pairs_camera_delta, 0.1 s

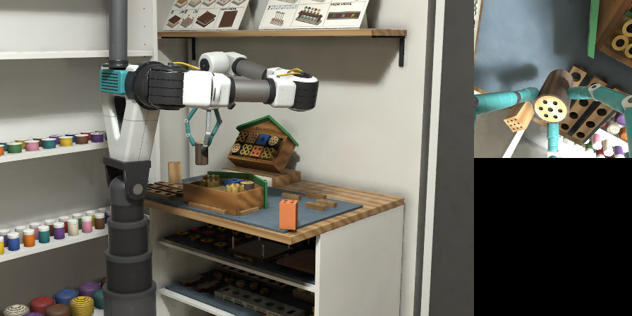R -120 -44 2270, -15 88 45, -73 20 -65, 41, tips 0 -27 199, 23 14 199, -24 14 199. Base. Camera 1370, 0 -98 -18

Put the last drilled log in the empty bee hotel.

position x=-1 y=+14 z=-75 rotation rx=-0.5 ry=-2.0 rz=-0.3 grip=-15 thumb thumb_x=+0 thumb_y=+11 thumb_z=-3 index index_x=-15 index_y=-9 index_z=-4 middle middle_x=+15 middle_y=-8 middle_z=-5 | base forward=+0 left=+0 turn_left=+0.0
